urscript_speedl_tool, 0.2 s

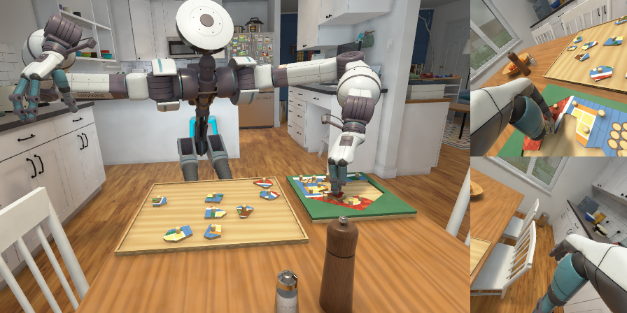R -530 95 781, 0 100 0, -29 0 -96, 119, tips 21 -14 152, 30 130 154, 6 130 155. L 298 355 756, 0 100 0, 50 0 86, 0, tips 21 -44 153, 24 -72 155, 9 -55 79. Base. Camera 407, -1 31 95, 100 4 0

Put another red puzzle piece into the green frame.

speedl(in_tool([0.000, 0.000, 0.000, 0.00, 0.00, 0.00]), a=5) # right
rq_move(0) # right
set_thumb([0.000, 0.000, 0.000]) # right
set_index([0.000, 0.000, 0.000]) # right
set_middle([0.000, 0.000, 0.000]) # right
speedl(in_tool([-0.001, -0.002, 0.016, -0.04, 0.01, 0.05]), a=5) # left
rq_move(255) # left
set_thumb([0.000, 0.000, 0.000]) # left
set_index([0.000, 0.000, 0.000]) # left
set_middle([0.000, 0.000, 0.000]) # left
set_base([0.000, 0.000, 0.00])
